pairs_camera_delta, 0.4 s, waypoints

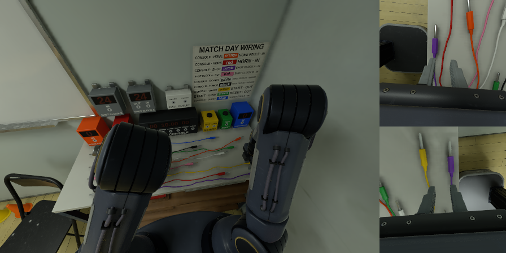R 307 197 707, 10 67 73, 16 71 -68, 27. L -239 262 642, -10 69 71, -16 -72 68, 26. Base. Camera 726, 0 -69 -72

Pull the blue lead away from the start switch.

R: position x=-90 y=-105 z=+77 rotation rx=+1.6 ry=+6.6 rz=-6.8 | L: position x=-137 y=-71 z=+49 rotation rx=-1.5 ry=-5.5 rz=+5.2 | base forward=+0 left=+0 turn_left=+0.0
